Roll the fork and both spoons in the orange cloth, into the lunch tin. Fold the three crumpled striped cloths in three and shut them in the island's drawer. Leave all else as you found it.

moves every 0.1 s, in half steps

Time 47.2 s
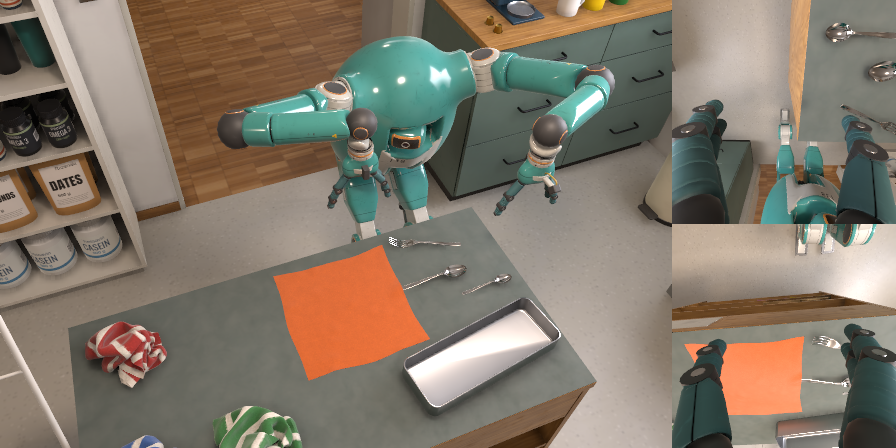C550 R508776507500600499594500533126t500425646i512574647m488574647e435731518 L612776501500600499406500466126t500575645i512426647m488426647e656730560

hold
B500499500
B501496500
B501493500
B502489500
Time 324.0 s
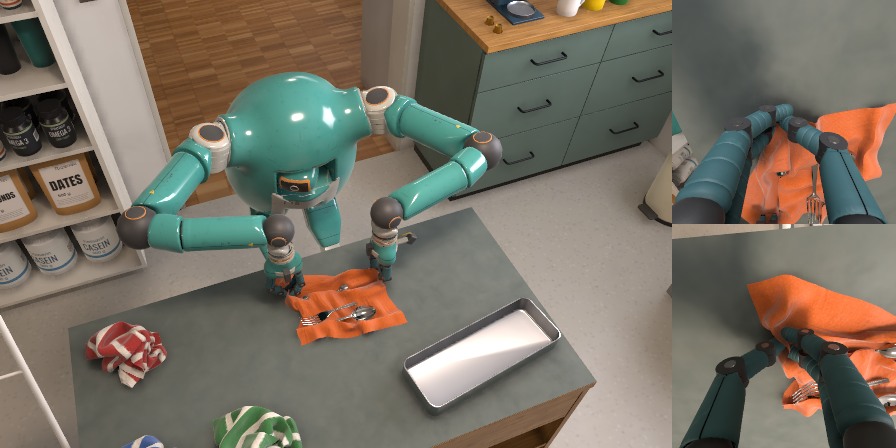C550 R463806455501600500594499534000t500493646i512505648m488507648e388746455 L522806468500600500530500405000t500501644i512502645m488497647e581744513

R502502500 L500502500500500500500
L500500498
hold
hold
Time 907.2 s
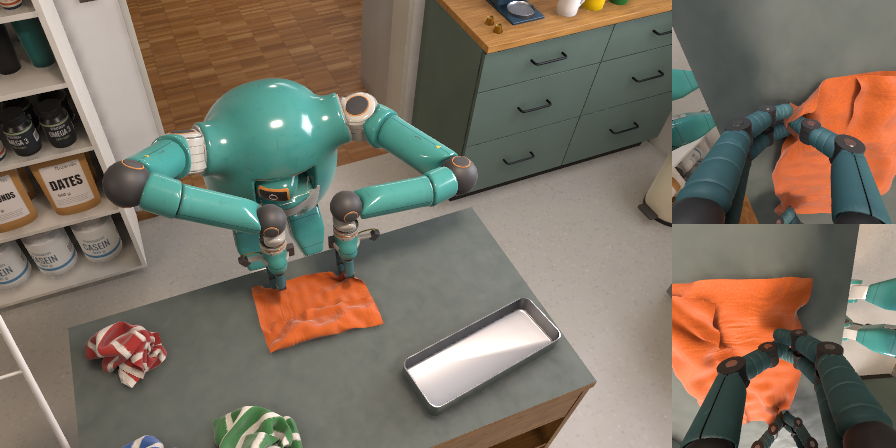C550 R459801458500600500467500594000t500497643i512497644m488500645e391711453 L500805471500600500521500402000t500513643i512501645m488501643e567754503

R501492496 L501486496500494500500
R502492498500498500500t500506497i500499499m500496497 L501486496502496500500
R502494498t500502499i500502501m500499499 L501488496502496500500
R500496498t500499500i500504502m500501500 L500492498
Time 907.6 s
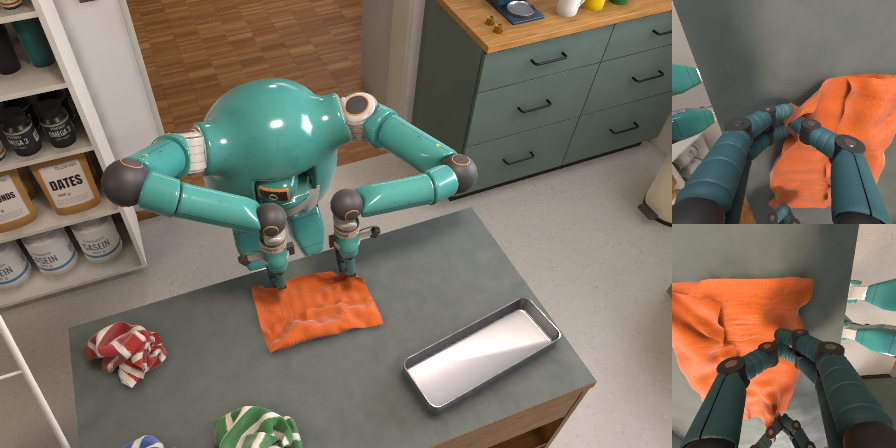C550 R459800457500600500466500594000t500497644i512499644m488502646e391710453 L500802470500600500525500403000t500513643i512501645m488501643e566753503

Rt500497500i500505501m500502500
R500500500t500497500i500505501m500501500
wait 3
Rt500497501i500505502
hold
Rt500497500
hold
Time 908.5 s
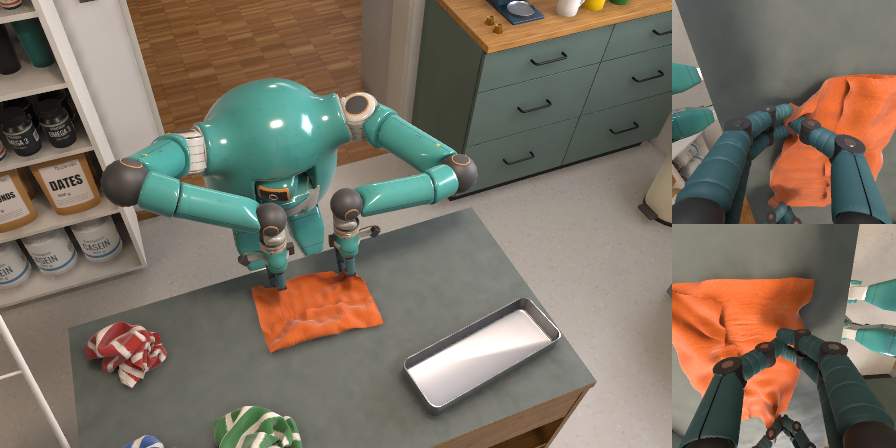C550 R459799457500600500466500594000t500495643i512500644m488503646e391710453 L500802470500600500525500403000t500513643i512501645m488501643e566752503

Rt500497500i500506502
Rt500497501
Ri500503501
Rt500503499i500497499m500496499
Rt500513494i500489495m500490495
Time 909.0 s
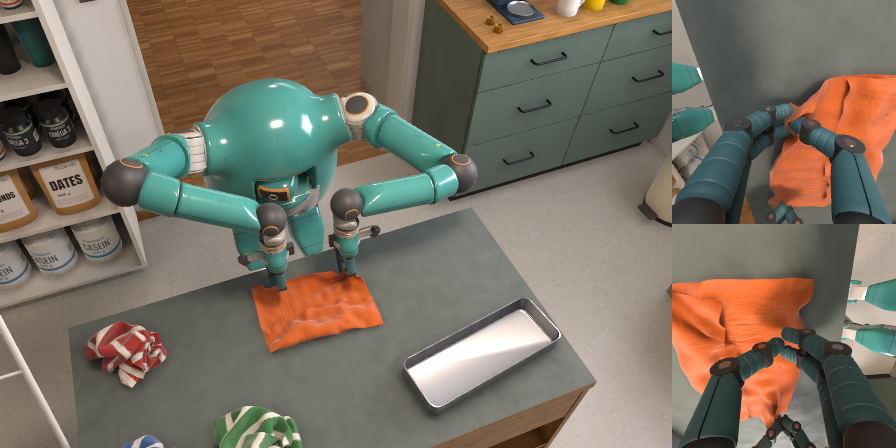C550 R459799457500600500466500594000t500492643i512505646m488503646e391710453 L500802470500600500525500403000t500513643i512501645m488501643e566752503

Rt500519489i500483492m500484492
Rt500514492i500488494m500488493
Rt500506497i500494498m500494497
Rt500499500i500500501m500499499
Rt500496502i500503502m500503501
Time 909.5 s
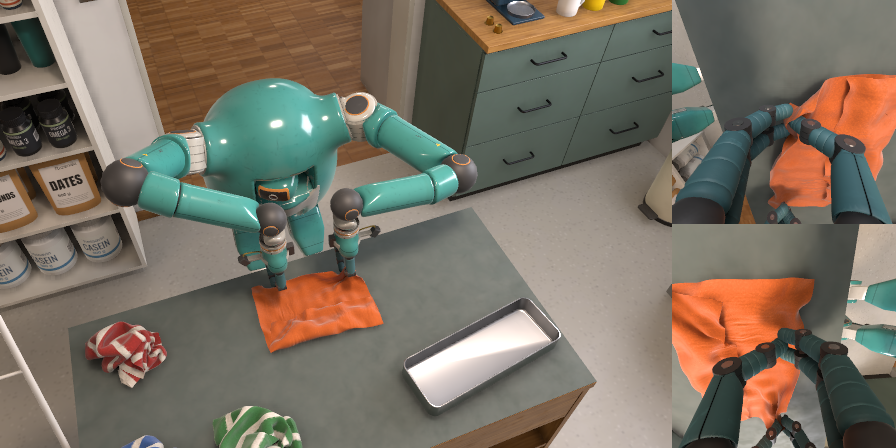C550 R459799457500600500466500594000t500495642i512502645m488501645e391710453 L500802470500600500525500403000t500513643i512501645m488501643e566752503

Ri500503501
hold
Ri500501500
hold
Rt500503498i500496498m500496498
Rt500512494i500489495m500490495
Rt500518489i500484492m500484492
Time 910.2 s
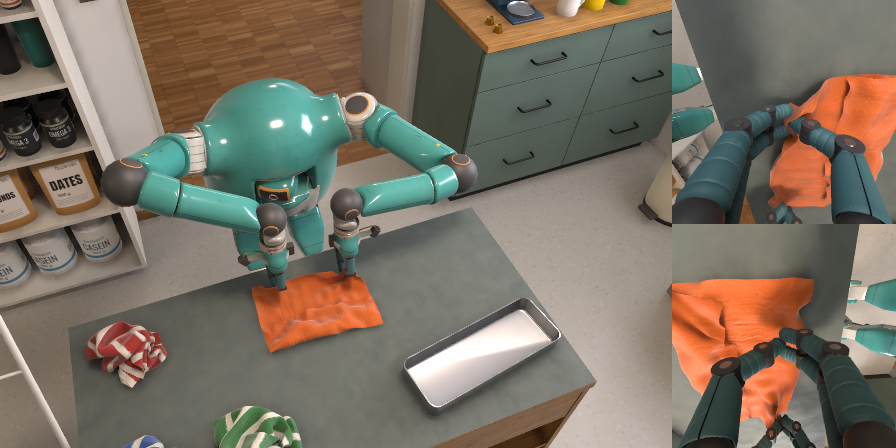C550 R459799457500600500466500594000t500494642i512502645m488502645e391710453 L500802470500600500525500403000t500513643i512501645m488501643e566752503

Rt500511494i500490495m500490495
Rt500503498i500497498m500496498
Rt500497502i500502501m500502501
Rt500496501i500503501m500503501
Rt500497501m500502501
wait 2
Rt500504499i500496499m500497499
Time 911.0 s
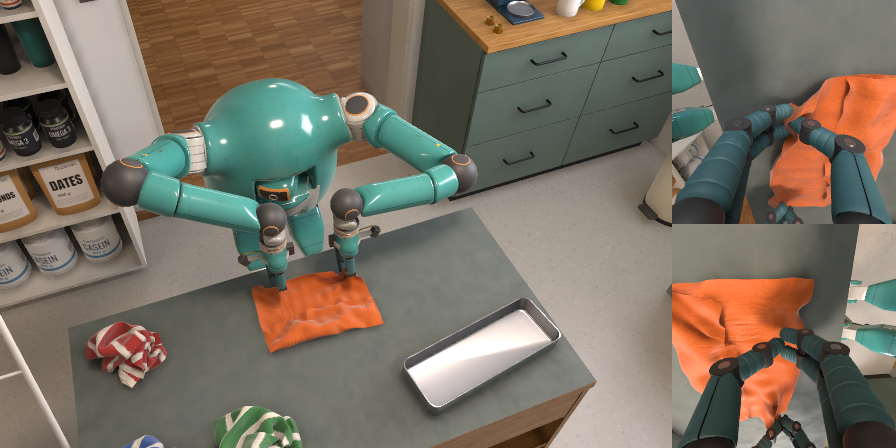C550 R459799457500600500466500594000t500492643i512504646m488503646e391710453 L500802470500600500525500403000t500513643i512501645m488501643e566752503

Rt500512494i500489495m500490495
Rt500519490i500484492m500484492
Rt500511494i500490495m500490495
Rt500504498i500496498m500496498
Rt500497502i500502501m500502501
Rt500496501i500503501m500503501
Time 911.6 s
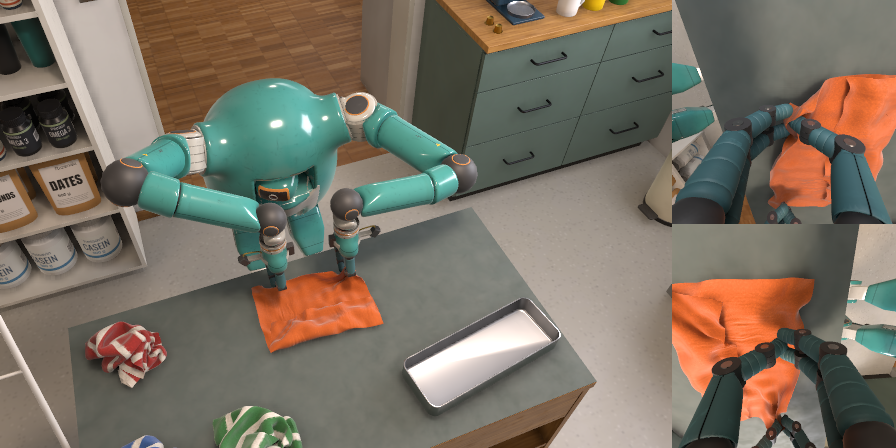C550 R459799457500600500466500594000t500494643i512502646m488502646e391710453 L500802470500600500525500403000t500513643i512501645m488501643e566752503

Rt500497501
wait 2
Rt500504498i500496498m500496498
R498500500t500508497i500493497m500493497
R492500500t500500499i500501499m500501499
R484502499498500500500t500485502i500515502m500515502
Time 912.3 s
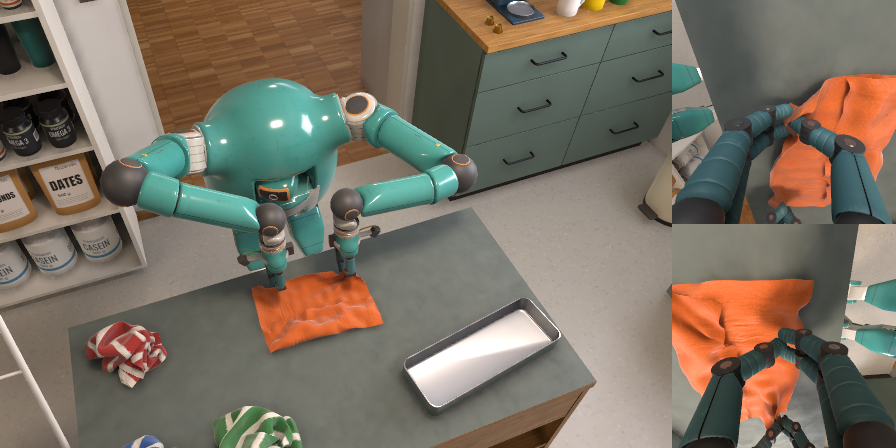C550 R458799457500600500466500594000t500494642i512502645m488502645e390710453 L500802470500600500525500403000t500513643i512501645m488501643e566752503

R479504498t500476502i500524501m500520501
R479504498498502498500t500478502i500523501m500523501
R482506499t500488501
R484506499
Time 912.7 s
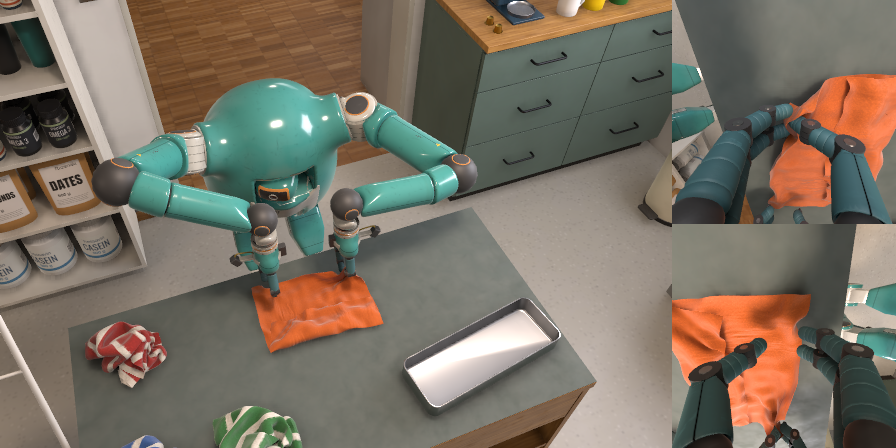C550 R454800457501600499467501594036t500471645i512525646m488524647e386711454 L500802470500600500525500403000t500513643i512501645m488501643e566752503

R484508499i500502500m500503500
R485510499e488498502
R488510500498500500500t500501500
R490510500
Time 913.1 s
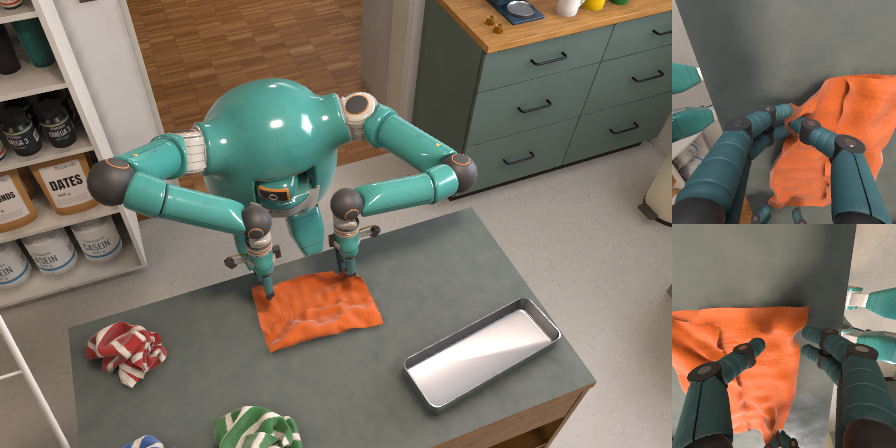C550 R451802456500600498467502594040t500470645i512527646m488527647e384711454 L500802470500600500525500403000t500513643i512501645m488501643e566752503

R492512500
R492514500t500501501
R492516502
R494518501
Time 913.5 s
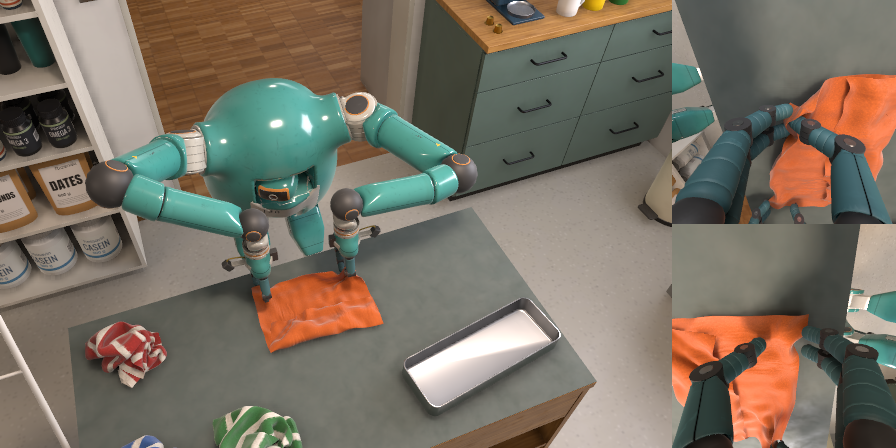C550 R449805456500600498467502594039t500471646i512527646m488527647e383712454 L500802470500600500525500403000t500513643i512501645m488501643e566752503

hold
hold
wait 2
R500502500
R500504500
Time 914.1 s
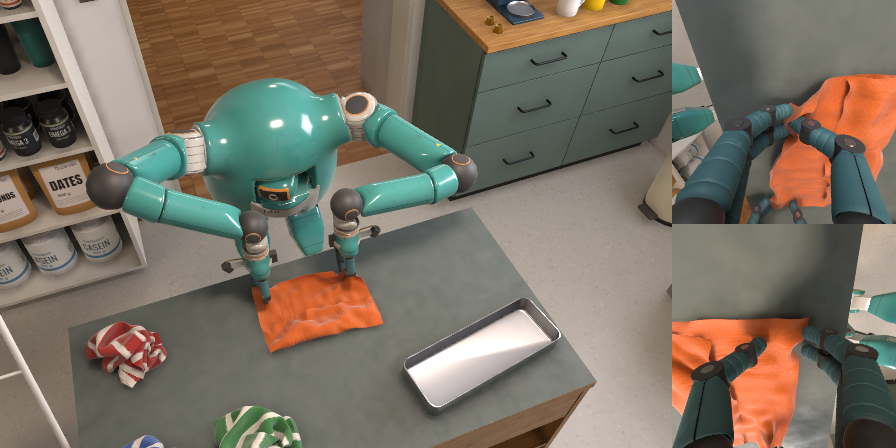C550 R449807456500600498467502594038t500472646i512527646m488527647e383713453 L500802470500600500525500403000t500513643i512501645m488501643e566752503

R500506500
R500506500
R500504500
R500504500
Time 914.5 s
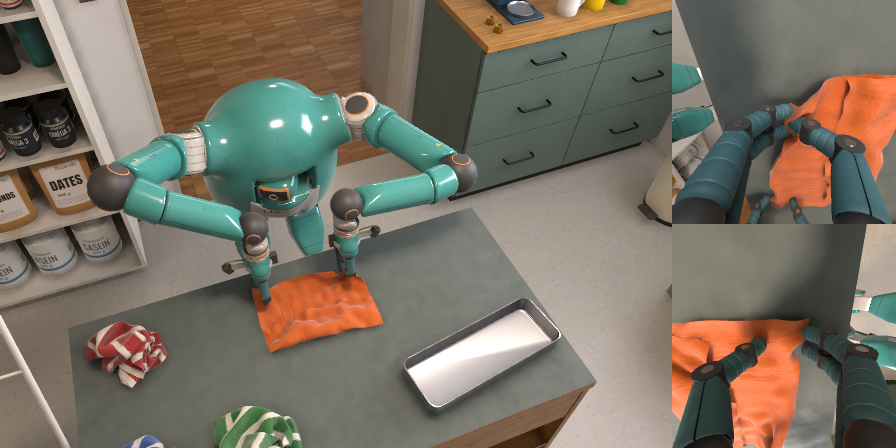C550 R449808456500600498467502594038t500472646i512527646m488527647e383713453 L500802470500600500525500403000t500513643i512501645m488501643e566752503

R500504500
hold
hold
hold
Rt500500499
hold
hold
hold
Ri500500501
hold
Rt500500501
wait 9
Rt500506500i500495500m500495500
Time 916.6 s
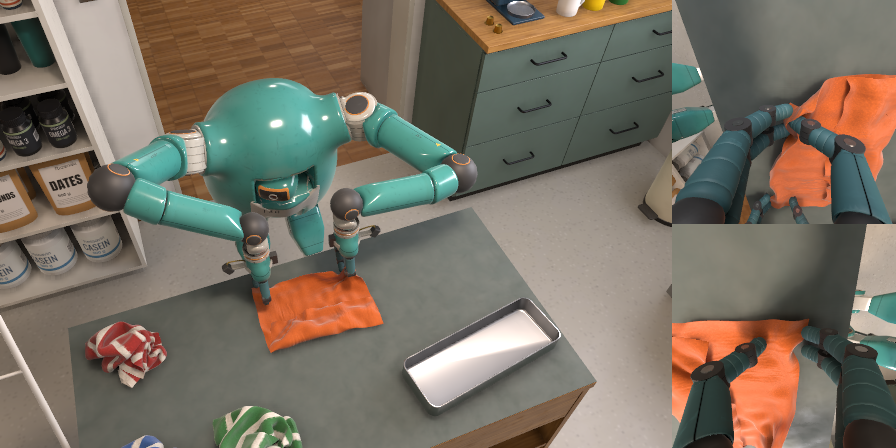C550 R449808456500600498467502594038t500472646i512527647m488527647e383713453 L500802470500600500525500403000t500513643i512501645m488501643e566752503

R500504500
Rt500506500i500495500m500495500
Rt500506500i500495500m500495500
Rt500506500i500499500m500495500 L502500498
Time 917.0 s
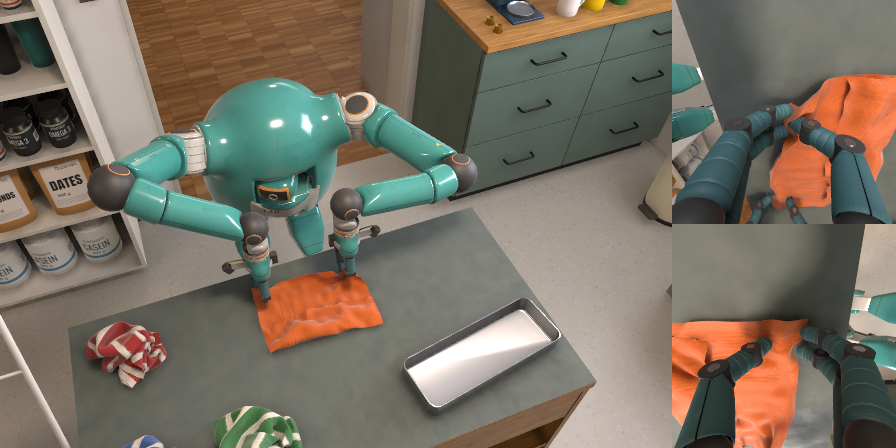C550 R448808457500600498467502594027t500479646i512526647m488521647e383713453 L500802470500600500525500403000t500513643i512501645m488501643e566752503

R500504498t500506499m500495500
Rt500507499m500495500
Rt500506499i500499500m500495500
Rt500505500m500495500
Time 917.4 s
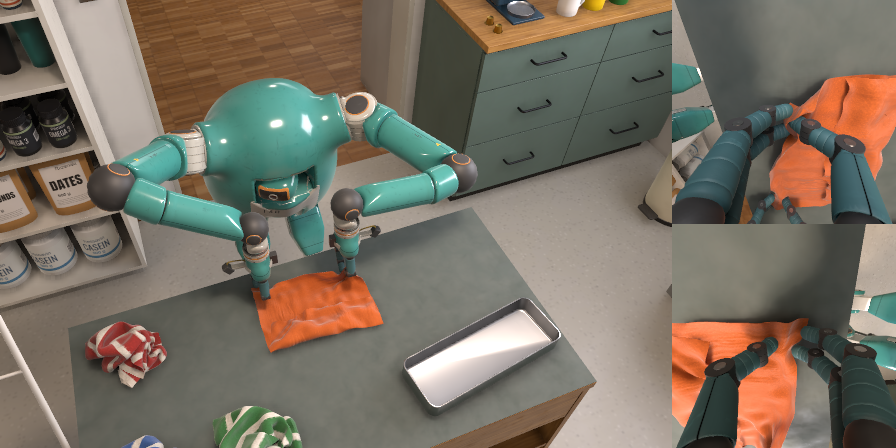C550 R449808457500600498467502594018t500485645i512526647m488515647e383713453 L500802470500600500525500403000t500513643i512501645m488501643e566752503

Rt500505500m500495500
Rt500505500m500495500
Rt500505500m500495500
R500506500t500505500m500495500
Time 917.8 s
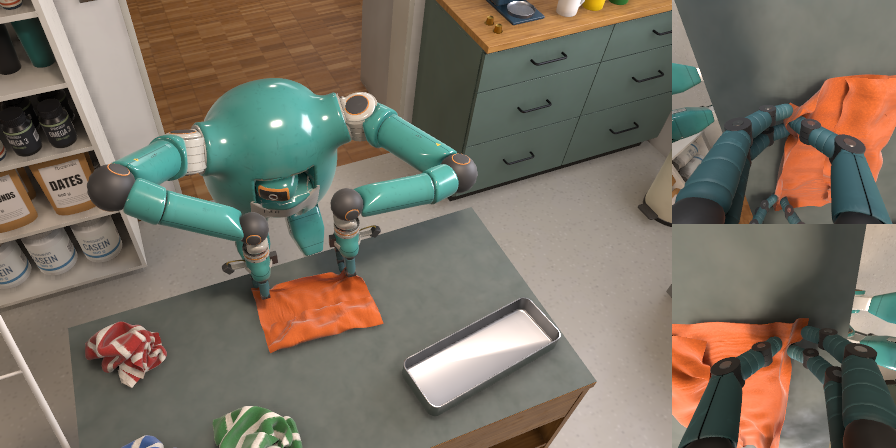C550 R449808456500600498467502594011t500490646i512527647m488509647e383713453 L500802470500600500525500403000t500513643i512501645m488501643e566752503

Rt500505500i500499500m500495500
R500504500t500501500i500499500m500494500
Rm500494500
Rm500493499
